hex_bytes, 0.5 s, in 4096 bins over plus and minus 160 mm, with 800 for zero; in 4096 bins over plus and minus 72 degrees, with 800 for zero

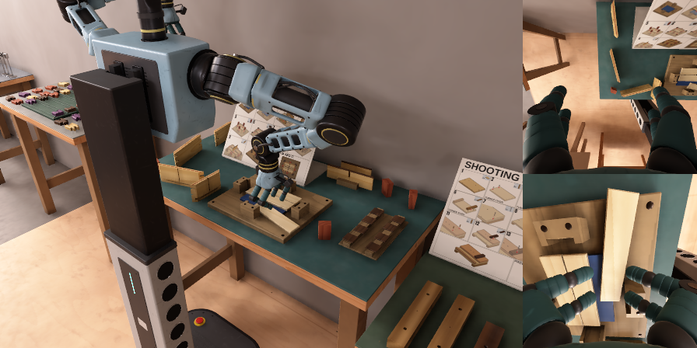R 6 717 1088, 5 100 6, -71 8 -70, 36, tips 19 -26 112, 19 26 112, -19 26 112, -19 -26 112. L -349 321 1579, 0 100 0, 76 0 -65, 112, tips 19 66 131, 19 -66 131, -19 -66 131, -19 66 131. Base. Camera 781, -2 49 87, 100 4 0

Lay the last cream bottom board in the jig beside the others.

96A86B8C9867804885A4F8008008008008008008008008008008008008057FF802800800800000800800800800800800800800800800800800800800800
